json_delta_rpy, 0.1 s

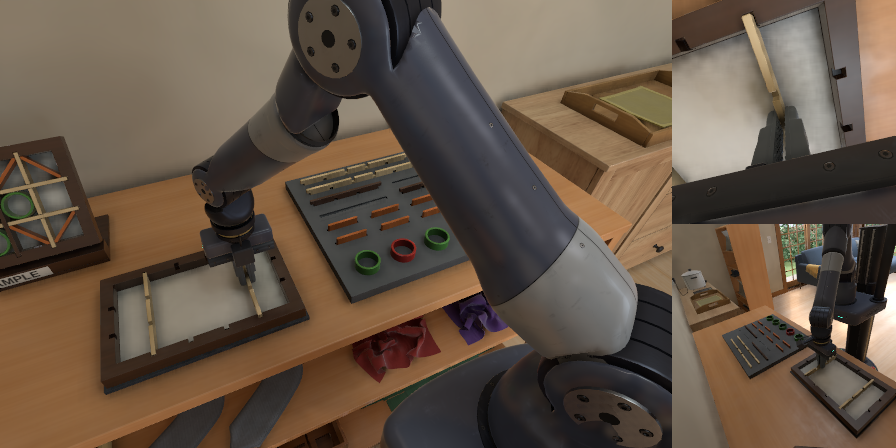R 499 263 39, 0 0 -100, 0 -100 0, 6. Base. Camera 6 302 605, 67 -30 -68, -41 -91 0

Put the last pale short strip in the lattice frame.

{"arm": {"grip": 0.00}}
